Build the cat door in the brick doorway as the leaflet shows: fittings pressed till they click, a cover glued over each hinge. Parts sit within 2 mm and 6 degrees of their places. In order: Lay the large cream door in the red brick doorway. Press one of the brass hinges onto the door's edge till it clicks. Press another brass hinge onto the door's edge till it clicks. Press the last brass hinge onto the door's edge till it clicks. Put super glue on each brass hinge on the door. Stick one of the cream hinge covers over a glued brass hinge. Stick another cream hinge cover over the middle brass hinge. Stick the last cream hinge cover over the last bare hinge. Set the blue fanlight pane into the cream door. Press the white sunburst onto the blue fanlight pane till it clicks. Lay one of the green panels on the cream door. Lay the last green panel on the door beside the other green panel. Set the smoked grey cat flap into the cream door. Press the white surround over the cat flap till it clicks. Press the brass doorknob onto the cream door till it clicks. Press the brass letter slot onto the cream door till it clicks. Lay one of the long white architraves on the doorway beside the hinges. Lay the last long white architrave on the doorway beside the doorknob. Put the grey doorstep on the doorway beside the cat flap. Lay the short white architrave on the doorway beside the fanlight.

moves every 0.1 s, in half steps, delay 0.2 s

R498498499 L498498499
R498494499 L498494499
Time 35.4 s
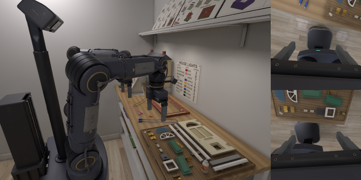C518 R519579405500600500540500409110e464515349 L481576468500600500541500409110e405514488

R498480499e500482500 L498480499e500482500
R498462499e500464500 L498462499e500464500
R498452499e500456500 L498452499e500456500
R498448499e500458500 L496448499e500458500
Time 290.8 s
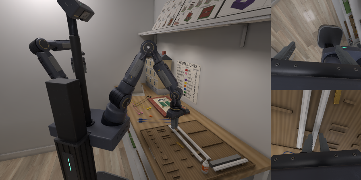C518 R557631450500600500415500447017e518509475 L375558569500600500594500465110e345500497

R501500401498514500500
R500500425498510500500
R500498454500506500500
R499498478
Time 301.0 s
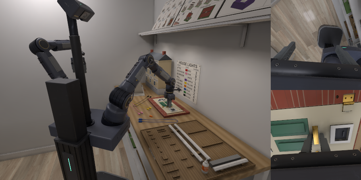C518 R569638550500600500525500403020e516531517 L375558569500600500594500465110e345500497

R502488498
R504492499
hold
hold
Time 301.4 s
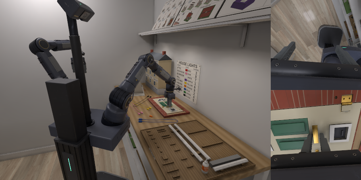C518 R569636550500600500525500403020e516530516 L375558569500600500594500465110e345500497

R498500498500500500480
hold
hold
R500498500
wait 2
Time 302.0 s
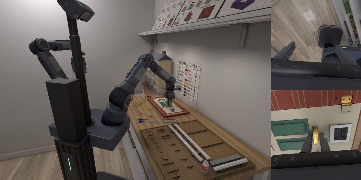C518 R569636550500600500525500403010e516531517 L375558569500600500594500465110e345500497

hold
R500500498
R500504498
R498506498
R498504498
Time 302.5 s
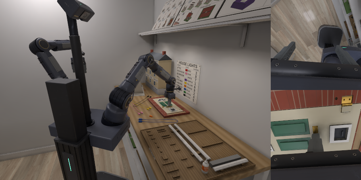C518 R569636550500600500525500403000e516531517 L375558569500600500594500465110e345500497

hold
R500502498
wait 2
R500506498
R500510498
R500514498
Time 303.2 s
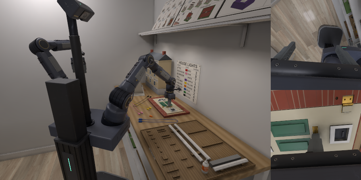C518 R569637550500600500525500403000e516531517 L375559569500600500594500465110e345500497

R500520498
R500524498
R500526498
hold
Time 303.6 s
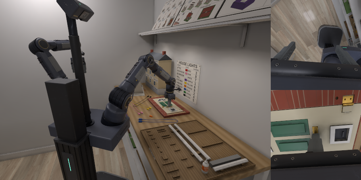C518 R569638550500600500525500403000e517532517 L374559569500600500594500465110e345500497

hold
R500520498
R500514498
R500508498
R500504498
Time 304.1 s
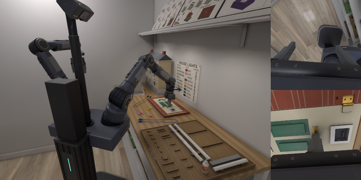C518 R569638550500600500525500403000e517532517 L374559569500600500594500465110e345500497

R500502498
hold
hold
R500494498
R500484498500502500528
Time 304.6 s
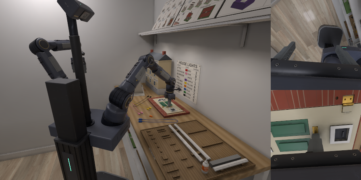C518 R569638550500600500525500403000e516531517 L375558569500600500594500465110e345500497

R500470498
R499464494502498498500
R497474480502492498500
R499488460500488500500
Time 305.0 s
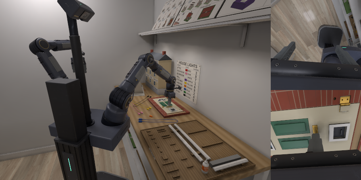C518 R570633550500600500525500403000e516530516 L375558569500600500594500465110e345500497

R501494429500478502500
R499496403500470500500
R500498391500466500500e509464444
R498498391498466500500
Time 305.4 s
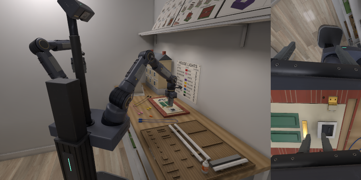C518 R570631535500600501540501408028e517521506 L375558569500600500594500465110e345500497

R499498387498466500500
R499496389500464500500
R499496389500464500500
R498496391500466500500
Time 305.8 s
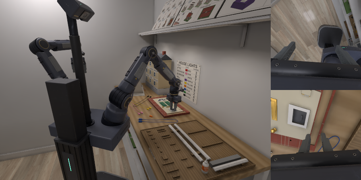C518 R570630514500600500561500420028e518516496 L375558569500600500594500465110e345500497

R499496389498466500500
R499498387498464500500
R499498387500464500500
R499496387500464500500
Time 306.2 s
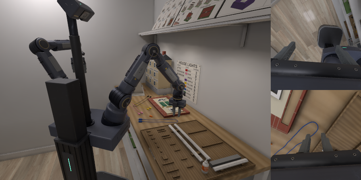C518 R570630490500600500579500439028e520511481 L375558569500600500594500465110e345500497

R499496389500464500500
R499496389500464500500
R499496389498464500500
R500498391498464500500
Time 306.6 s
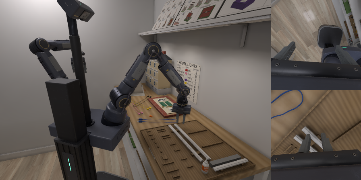C518 R570629462500600501594500466028e521510465 L375558569500600500594500465110e345500497

R499498387500464500500
R497496387500464500500
R499496389500464498500
R499498389500464498500
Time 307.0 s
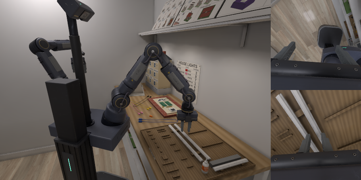C518 R570629438499600500600501493028e522511457 L375558569500600500594500465110e345500497

R500498393500466500500
R499496403500468500500
R498496426498476500500
R498498456498486500500
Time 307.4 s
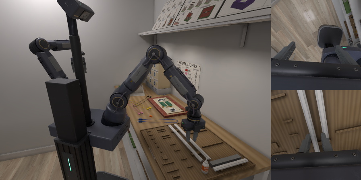C518 R570629414500600501598500519028e526515448 L375558569500600500594500465110e345500497

R497500480500492500500
hold
hold
hold
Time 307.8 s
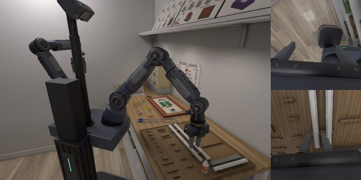C518 R570629408499600500597501526028e527517446 L375558569500600500594500465110e345500497

hold
hold
hold
R498498502
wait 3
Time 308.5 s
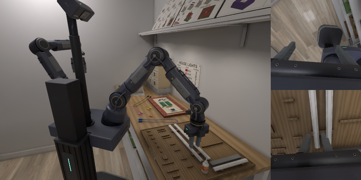C518 R570628409499600500597500526028e527516446 L375558569500600500594500465110e345500497

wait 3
R494500513
R490502532
R484502559
R478504580500500498500
R477506584
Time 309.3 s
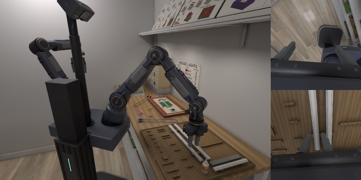C518 R569629412499600500597500526028e526515447 L375558569500600500594500465110e345500497

R478510576
R485518552
R492526527
R495526511
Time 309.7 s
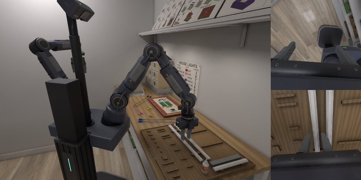C518 R564631429500600500597500526028e521511452 L375558569500600500594500465110e345500497

R498522502
R498516498
R498508498
hold
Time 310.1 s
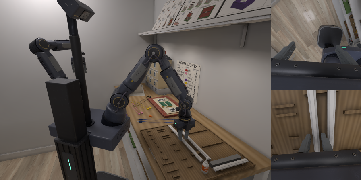C518 R563637433500600500597500526028e524513453 L375558569500600500594500465110e345500497

hold
R500498500500500500472
hold
hold
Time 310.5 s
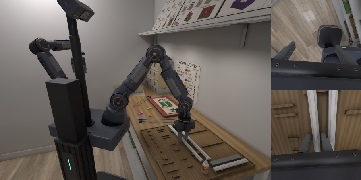C518 R563637433500600500597500525028e525513453 L375558569500600500594500465110e345500497

hold
hold
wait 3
R498488500
R498478500
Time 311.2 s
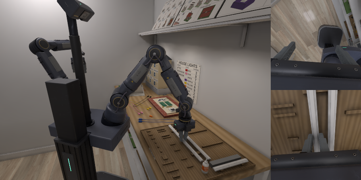C518 R563637433500600500597500525017e525513453 L375558569500600500594500465110e345500497

R498466500
R498462502
R502470514
R504486532
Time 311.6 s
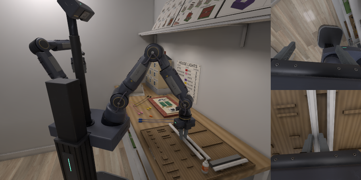C518 R563633433500600500597500525017e522511453 L375558569500600500594500465110e345500497

R510494559
R513498585
R515500601
R516500603e507502537
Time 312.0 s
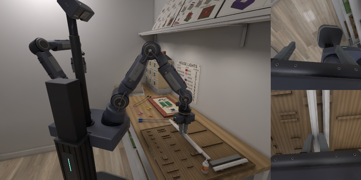C518 R565629443500600500597500525017e519508457 L375558569500600500594500465110e345500497

R518498603
R518498607
R516500607
R516498603
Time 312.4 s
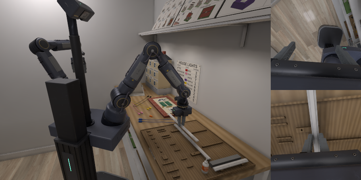C518 R569629466500600500597500525017e521509465 L375558569500600500594500465110e345500497

R515498601
R518498603
R518498605
R518498605
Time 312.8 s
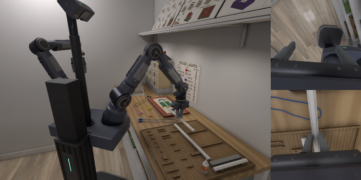C518 R573629486500600500597500525017e523512472 L375558569500600500594500465110e345500497

R516500603
R516500603
R516498605
R517498601
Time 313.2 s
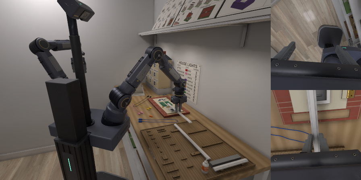C518 R577629510500600500597500525017e526517483 L375558569500600500594500465110e345500497

R517498601502502500500
R516498605
R516498603
R516498605
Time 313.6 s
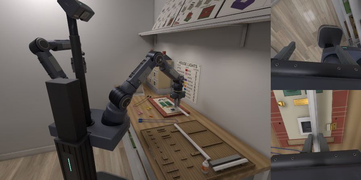C518 R581629533500600500597500525017e529525496 L375558569500600500594500465110e345500497

R517502601
R517508595
R513514579
R509518553
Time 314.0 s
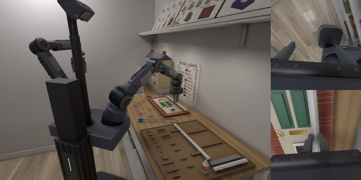C518 R585630556500600500597500525017e531539509 L375558569500600500594500465110e345500497

R505516526
R501512506
hold
R500500498
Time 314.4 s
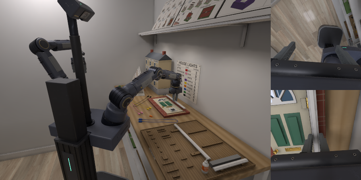C518 R587634569500600500597500524017e532554517 L375558569500600500594500465110e345500497

hold
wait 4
R499498496
hold
hold
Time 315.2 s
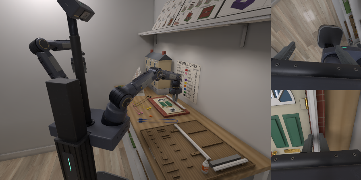C518 R587634569500600500597500525017e532554517 L375558569500600500594500465110e345500497

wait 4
R498500498
R496504499
R496506499
R498506498
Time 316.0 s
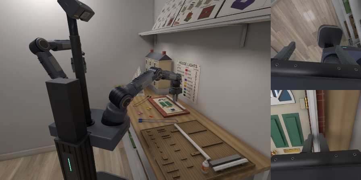C518 R587635569500600500597500524017e532554517 L375558569500600500594500465110e345500497

R500508498
R500510498
R498508498
R498504498
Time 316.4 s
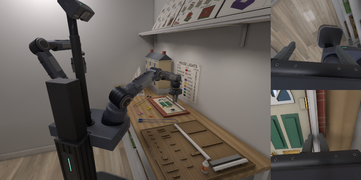C518 R587637569500600500597500524017e532555517 L375558569500600500594500465110e345500497

hold
R498500498500500500500
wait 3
R498498498500500500510
R498498498500500500507
hold
hold
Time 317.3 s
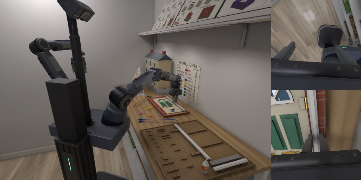C518 R587638569500600500597500524017e532555517 L375559569500600500594500465110e345500497

hold
hold
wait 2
R500490498
R500480498500500500504
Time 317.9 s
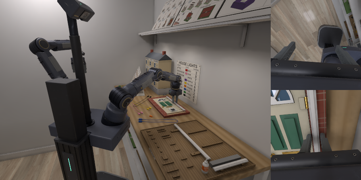C518 R587638569500600500597500525024e532555517 L375558569500600500594500465110e345500497

R498470498
R497468496
R498476484
R497486466
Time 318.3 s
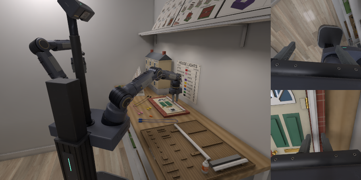C518 R587633568500600500597500525028e532553516 L375558569500600500594500465110e345500497

R496492438
R494494412e496432458
R494496396
R492496396
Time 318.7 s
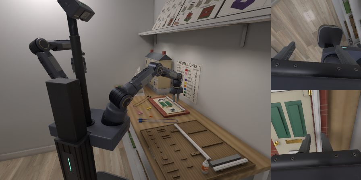C518 R586631559500600500597500525028e532545512 L375559569500600500594500465110e345500497

R494496394
R494496394
R494498392
R494496394
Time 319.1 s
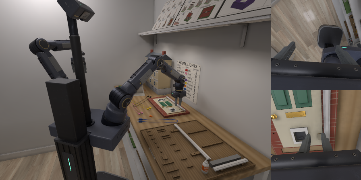C518 R585630533500600500597500525028e531528496 L375558569500600500594500465110e345500497

R494496394
R494496392
R494496394
R494496394
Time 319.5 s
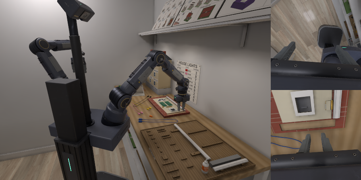C518 R584630512500600500597500525028e530522487 L375558569500600500594500465110e345500497

R494498392
R494498396
R494496396498498500500
R494496392
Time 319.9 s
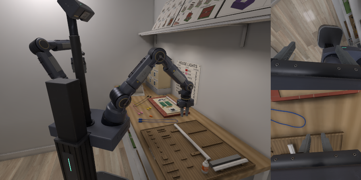C518 R583630489500600500597500525028e529517475 L375558569500600500594500465110e345500497

R494496394500500500500
R494496396
R492498394
R494498394
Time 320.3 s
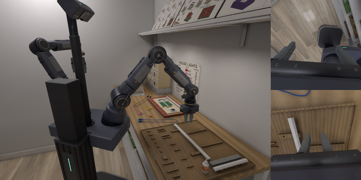C518 R582629465500600500597500525028e527515465 L375558569500600500594500465110e345500497

R494496394
R494496396
R494498392
R494498396e510514472
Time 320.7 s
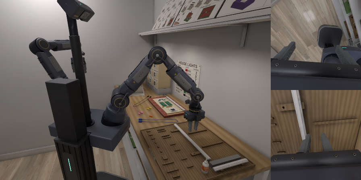C518 R581629442500600500597500525028e527515457 L375558569500600500594500465110e345500497

R494496398
R494496410
R495498430
R496498456
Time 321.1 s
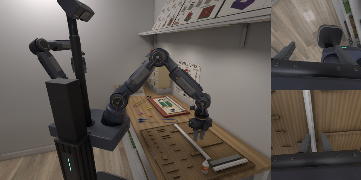C518 R580629417500600500597500525028e530519448 L375558569500600500594500465110e345500497

R498498482
hold
hold
hold
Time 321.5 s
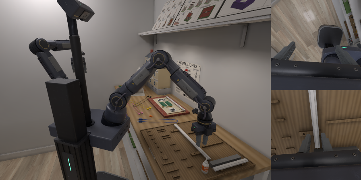C518 R580629411500600500597500525028e530520446 L375558569500600500594500465110e345500497

hold
hold
R498500502
hold
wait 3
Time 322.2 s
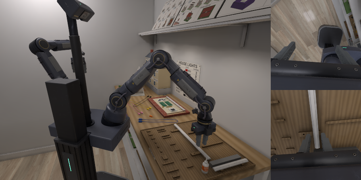C518 R580629412500600500597500525028e530520446 L375558569500600500594500465110e345500497

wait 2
R494500513
R490500532
R483502557
R478504576
R477506582
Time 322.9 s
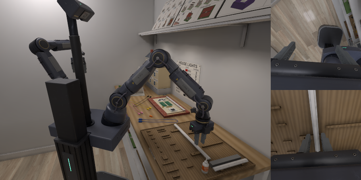C518 R579629416500600500597500525028e529519447 L375558569500600500594500465110e345500497

R478508576
R483516555500498500500
R492524529
R496526513
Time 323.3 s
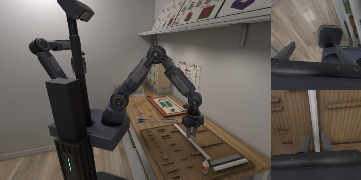C518 R574632434500600499597500526028e526514454 L375558569500600500594500465110e345500497

R498522502
R498514498
R498506498
R498502500
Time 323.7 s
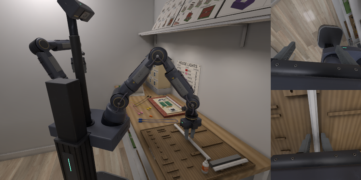C518 R573637436500600500597500526028e528516454 L375558569500600500594500465110e345500497

hold
hold
R500498500500500500472
hold
R498498498
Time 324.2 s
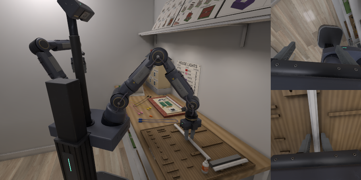C518 R573637436500600500597500526028e529517454 L375558569500600500594500465110e345500497

hold
hold
hold
R498488500
R498478500
